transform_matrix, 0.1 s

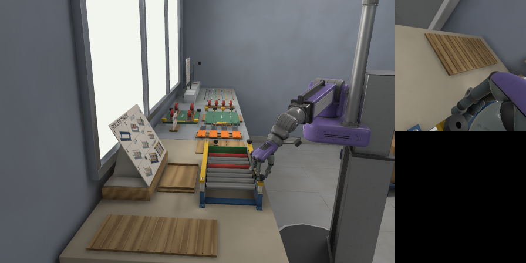R 304 557 131, 1 1 -100, 73 69 2, 26, tips 14 27 122, 23 69 123, 6 68 123, -8 29 65, -17 31 57. Base. Camera 220 1639 633, 29 -91 -29, -95 -31 1
matrix: -0.685 0.728 0.011 0.304 0.728 0.685 0.012 0.557 0.002 0.016 -1.000 0.131; gripper: 0.026; thumb: 0.014 0.027 0.122; index: 0.023 0.069 0.123; middle: 0.006 0.068 0.123; ring: -0.008 0.029 0.065; little: -0.017 0.031 0.057
base: 0.000 0.000 0.000

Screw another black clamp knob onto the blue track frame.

matrix: -0.686 0.727 0.010 0.303 0.727 0.686 0.012 0.559 0.002 0.016 -1.000 0.131; gripper: 0.027; thumb: 0.014 0.026 0.122; index: 0.023 0.070 0.123; middle: 0.006 0.069 0.123; ring: -0.008 0.030 0.064; little: -0.016 0.031 0.058
